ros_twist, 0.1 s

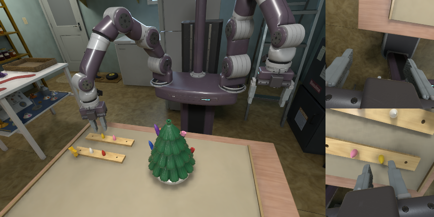R 434 -362 935, 0 1 -100, 43 -90 -1, 30. L 270 291 1055, 0 -1 -100, 0 -100 1, 94. Base. Camera 880 110 1404, -78 -29 -56, -30 95 -7

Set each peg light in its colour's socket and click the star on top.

right_twist: {linear: {x: -0.003, y: -0.006, z: -0.012}, angular: {x: 0.00, y: 0.00, z: 0.00}}
right_gripper: {position: 0.030}
left_twist: {linear: {x: 0.000, y: 0.000, z: 0.000}, angular: {x: 0.00, y: 0.00, z: 0.00}}
left_gripper: {position: 0.094}
cmd_vel: {linear: {x: 0.000, y: 0.000}, angular: {z: 0.00}}
